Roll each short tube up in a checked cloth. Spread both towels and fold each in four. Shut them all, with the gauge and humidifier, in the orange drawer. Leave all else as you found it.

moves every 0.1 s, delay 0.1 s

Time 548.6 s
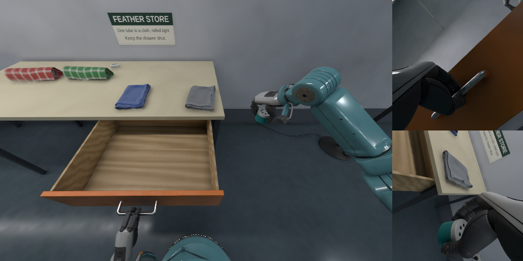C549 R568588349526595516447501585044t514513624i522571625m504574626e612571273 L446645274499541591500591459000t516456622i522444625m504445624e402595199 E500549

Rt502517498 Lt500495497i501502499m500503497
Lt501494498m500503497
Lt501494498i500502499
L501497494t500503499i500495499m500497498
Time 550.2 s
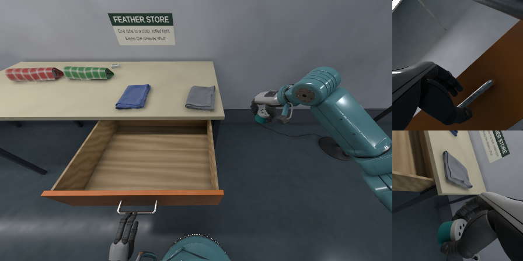C549 R568588349526595516447500585044t515513624i522571626m504574626e612572274 L446641267499540592501592460037t515479624i521427625m504427626e400592196 E500549

Li500499500
hold
hold
R491501501 L500492500i500499500m500499500
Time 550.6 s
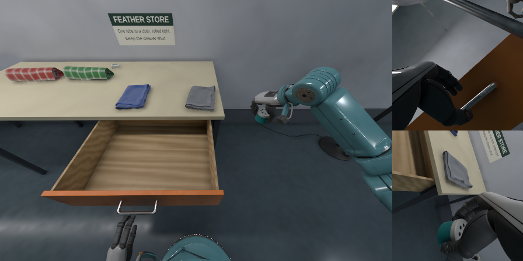C549 R568588349526595516447500585044t515513624i522571626m504574626e612572273 L446639265499540592501592460041t515481624i521425625m504425625e399591195 E500549

R481503501 L499483500t500502500i500498500m500498500
R470506502 L498475500
R464509502 L499470500t500502500i500498500m500498500
R461510502 L499469500500501501500
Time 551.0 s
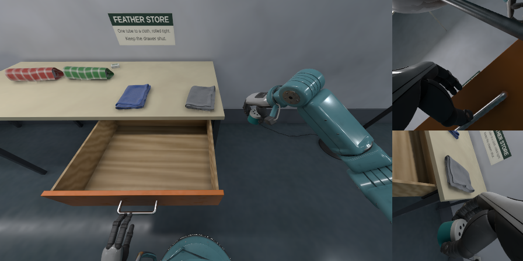C549 R558590350526595516447501585044t515513624i522571626m504574626e608573277 L446631265499541591501591459044t515483624i521423625m504423625e396587195 E500549

R461510502 L498470501
R461511502 L498470504
R461513501 L499471508
R462514501 L499473513
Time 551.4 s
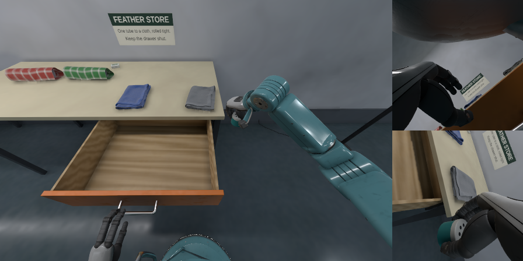C549 R542595351526595516447501585044t515513624i522571626m504574626e597577283 L445618266500541591500591459046t515484624i521422625m504422625e389580195 E500549

R462514502 L499476517500500500500
R464515502 L499482521
R467516502 L500488525
R469517502 L500493532499500500500
